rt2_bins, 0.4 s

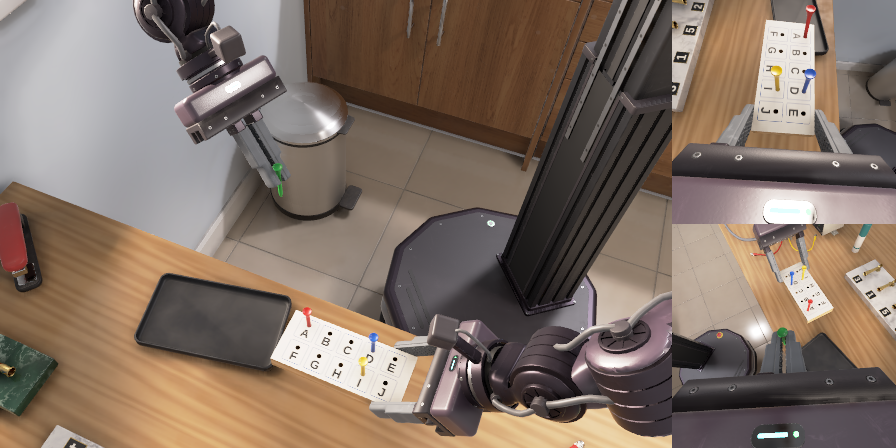R 511 172 251, -34 62 -71, 88 48 0, 4. L 424 389 108, 54 -42 -73, -62 -79 0, 69. Camera 558 636 782, -15 -57 -81, -97 25 0

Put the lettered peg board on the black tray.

0 126 132 127 128 128 128 255 117 87 173 129 129 81 116
